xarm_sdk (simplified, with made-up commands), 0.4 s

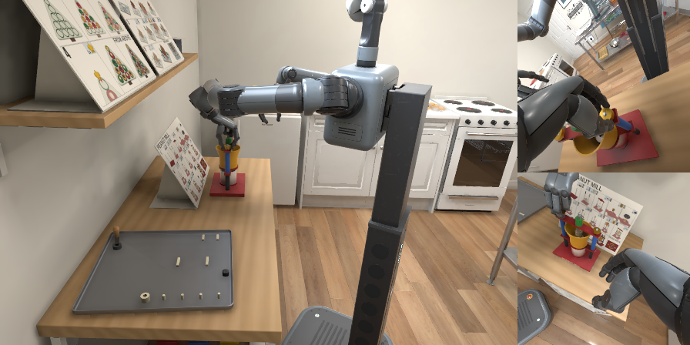R 515 -256 272, -32 13 -94, 83 51 -21, 40, tips 17 18 124, 26 75 125, 6 75 124, -15 75 121. L 558 53 226, -1 -1 -100, 73 68 -1, 20, tips 17 -26 124, 25 -64 125, 6 -61 124, -14 -42 56. Base. Camera -258 1271 739, 44 -81 -40, -87 -49 3
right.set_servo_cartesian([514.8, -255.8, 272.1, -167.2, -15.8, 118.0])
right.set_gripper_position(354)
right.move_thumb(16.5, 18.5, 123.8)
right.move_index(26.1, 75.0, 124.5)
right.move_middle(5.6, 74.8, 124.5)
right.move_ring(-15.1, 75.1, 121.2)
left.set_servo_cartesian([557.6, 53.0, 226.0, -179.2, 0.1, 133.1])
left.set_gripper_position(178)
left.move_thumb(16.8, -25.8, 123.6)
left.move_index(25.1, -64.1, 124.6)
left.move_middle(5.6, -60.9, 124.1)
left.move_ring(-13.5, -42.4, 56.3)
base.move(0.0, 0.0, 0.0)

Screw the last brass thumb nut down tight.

right.set_servo_cartesian([513.8, -255.4, 272.9, -167.3, -15.8, 118.0])
right.set_gripper_position(353)
right.move_thumb(16.6, 18.2, 123.9)
right.move_index(26.0, 75.5, 124.7)
right.move_middle(5.6, 74.5, 124.2)
right.move_ring(-15.5, 75.5, 121.2)
left.set_servo_cartesian([555.4, 54.9, 226.8, -179.2, -0.2, 113.5])
left.set_gripper_position(50)
left.move_thumb(19.3, -44.9, 118.5)
left.move_index(24.1, -52.4, 121.0)
left.move_middle(5.6, -52.8, 120.7)
left.move_ring(-13.3, -41.7, 56.7)
